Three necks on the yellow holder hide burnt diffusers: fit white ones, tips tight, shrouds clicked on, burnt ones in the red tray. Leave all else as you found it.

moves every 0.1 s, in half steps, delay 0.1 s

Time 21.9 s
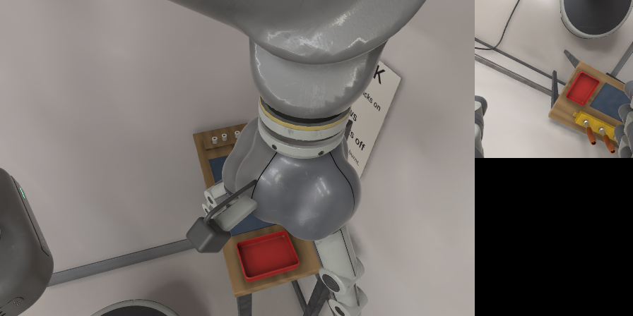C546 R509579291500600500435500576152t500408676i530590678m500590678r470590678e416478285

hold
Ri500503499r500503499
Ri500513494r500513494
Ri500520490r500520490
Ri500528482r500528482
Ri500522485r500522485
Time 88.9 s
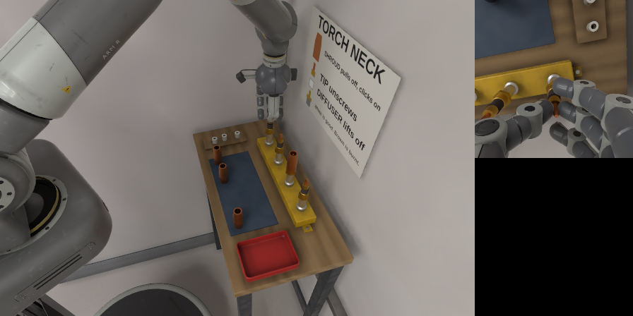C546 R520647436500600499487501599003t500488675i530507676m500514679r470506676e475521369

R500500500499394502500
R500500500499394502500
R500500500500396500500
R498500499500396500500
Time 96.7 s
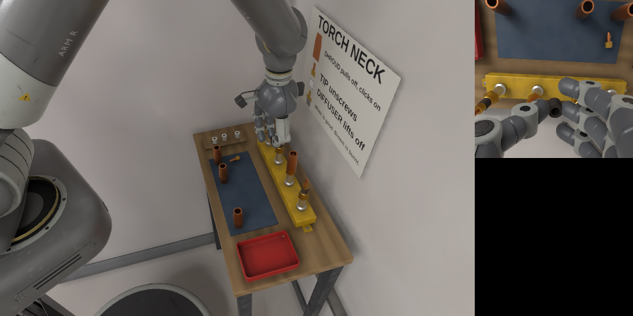C546 R519636399501600500473500596012t500483675i530513677m500518679r470514677e473502340

R496534390
R498534391i500499500m500492497
R498534391
R498534391
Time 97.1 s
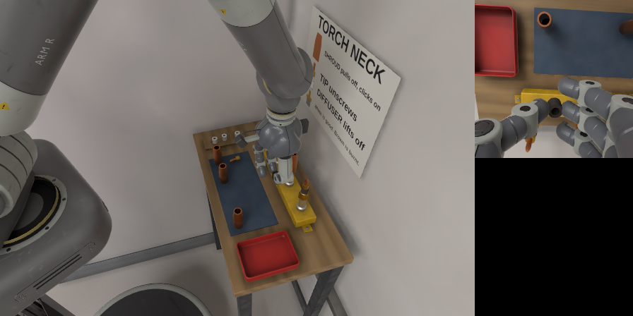C546 R518645371500600500473500596012t500483675i530513677m500518679r470514677e474499329

R498536391
R497544395
R497554404e525522457
R499570428
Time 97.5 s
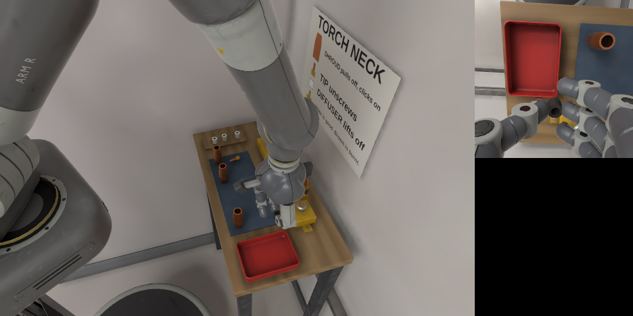C546 R518652350500600500473500596012t500483675i530513677m500518679r470514677e476500318

R500580456
R500568479
R498546495
R498522499498500499500
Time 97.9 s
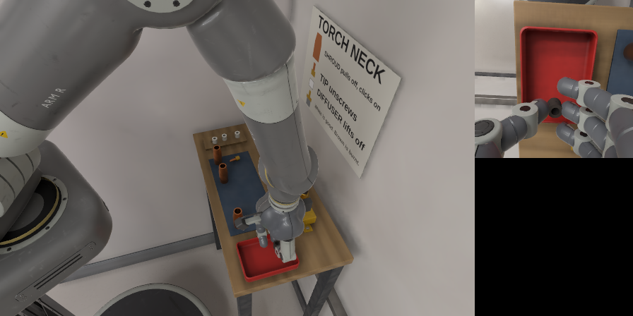C546 R518669339500600500473500596012t500483675i530512677m500518679r470514677e484509315

hold
hold
hold
R498516499
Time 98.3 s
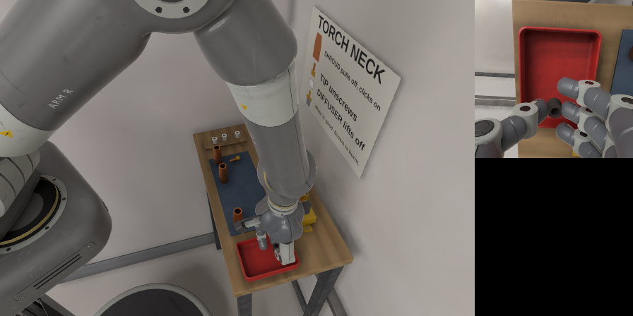C546 R518671339500600499473501596012t500483675i530512677m500518679r470514677e486511317

R499534497
R501534498
R499524497
R498512499
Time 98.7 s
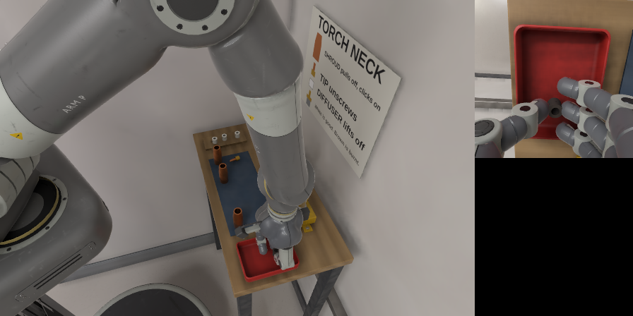C546 R518677338500600499473501596012t500483675i530512677m500518679r470514677e489515318

hold
hold
hold
Rt500503499m500493498
R500500500500498500500t500501500m500498499
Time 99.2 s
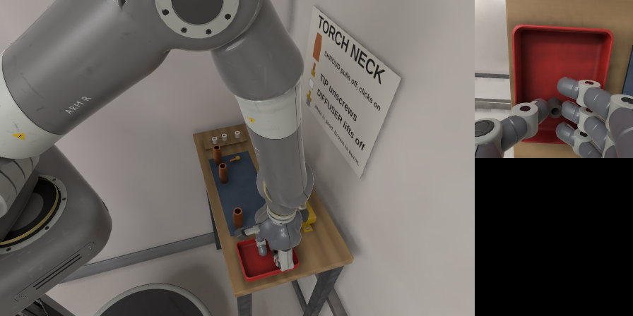C546 R517678338500600499473501596012t500483675i530512677m500518679r470514677e490516319

Rt500499500i500501500m500501500r500501500
R500496500500502500500t500498500i500503500m500502500r500503500
R498480503t500496500i500504500m500503500r500504500
R498462512t500495500i500505500m500504500r500505500
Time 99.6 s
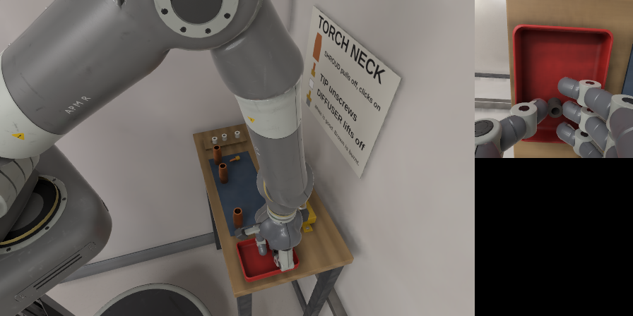C546 R518678338500600499473501596015t500481676i530513677m500520679r470515677e489516319

R490454542500502500500t500494500i500508501m500505500r500506501
R483458575t500495500i500508501m500503500r500506501
R478472600500504500500m500501499
R476482611500506500500
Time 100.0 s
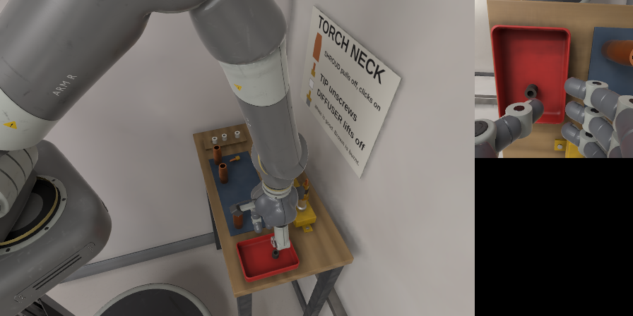C546 R515668350500600500475501597026t500475676i530522678m500524679r470522678e484509323

R476486611t500499500
R476488611499504502500
R475488612500506500500
R475488612502506501500
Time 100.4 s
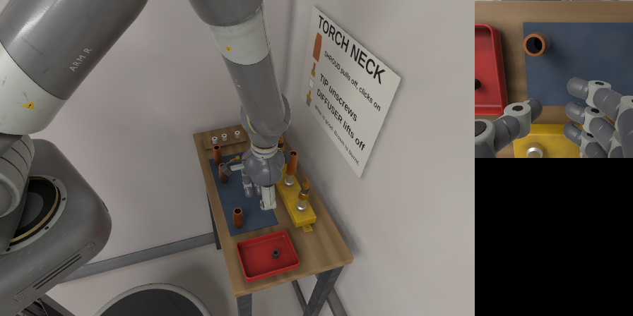C546 R510665375500600499479501598026t500474676i530524678m500524678r470523678e481508338

R475486612502504501500
R475486612500504500500
R475486612500504500500
R474488611500504500500
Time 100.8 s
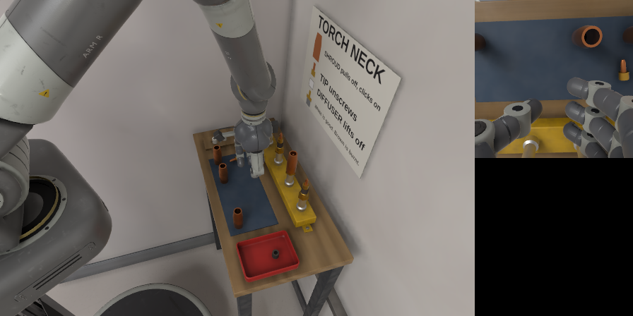C546 R504662400500600499483501598027t500474676i530524678m500524678r470524678e477510352

R475488610501506498500
R475486612
R475486612502504501500
R475488612502506501500
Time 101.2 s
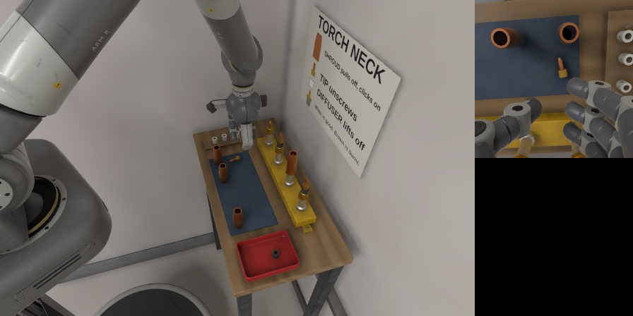C546 R498659425500600499486501599027t500474676i530524678m500524678r470524678e472514366

R476494611
R477504606501504498500e486548554
R483538578e496560548
R491570541e502562540
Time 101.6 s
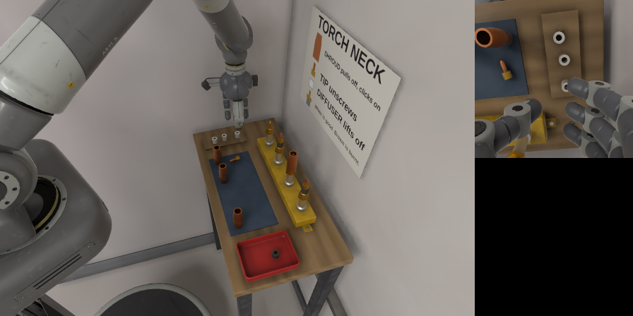C546 R494658447500600499489501599027t500474676i530524678m500524678r470524678e468523378

R498568515
R501546503
R501522498
hold
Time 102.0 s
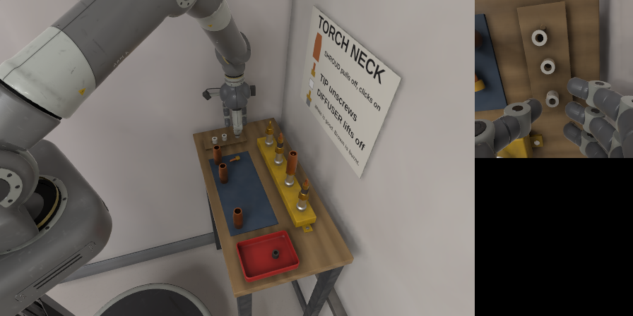C546 R492672452500600499490501599027t500474676i530524678m500524678r470524678e469535385

R501500498
hold
R501502498
R501512498
